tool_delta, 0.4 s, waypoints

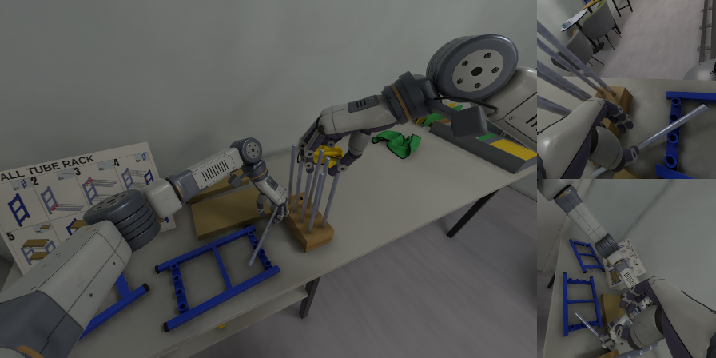R 97 243 310, -20 98 9, -96 -22 18, 26, tips 15 26 124, 24 67 126, 6 68 125, -10 41 66, -22 39 59. L 3 542 438, -14 99 -6, -93 -11 35, 28, tips 15 -25 124, 24 -68 126, 6 -68 125, -9 -40 66, -21 -39 60. Base. Camera 632, 0 66 75, 100 0 0

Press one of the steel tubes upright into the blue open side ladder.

R500500500500500500501t500500500i500500500m499500500r500500499l500500499 L499500566500500500501t500500500i500500500m500500499r500500500l500500500 B500500500
